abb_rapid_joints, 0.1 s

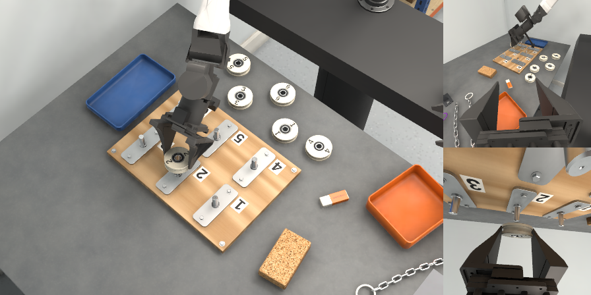R joints 25 40 99 -10 103 12, 577 -93 79, 78 11 -61, -13 99 2, 59. L joints -54 6 138 77 28 47, 274 313 235, 53 -77 -36, -82 -58 3, 75. Camera 1017 412 1228, -39 -34 -86, -63 77 -2
T_ROB_R: MoveAbsJ [24.8,40.1,99.2,-10.4,103.0,11.6], vmax, fine, tool0;
T_ROB_R: g_MoveTo 59.3;
T_ROB_L: MoveAbsJ [-54.0,5.9,137.6,77.1,28.4,47.5], vmax, fine, tool0;
T_ROB_L: g_MoveTo 75.0;

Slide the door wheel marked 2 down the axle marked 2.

T_ROB_R: MoveAbsJ [24.8,40.2,99.2,-10.8,103.0,11.6], vmax, fine, tool0;
T_ROB_R: g_MoveTo 49.3;
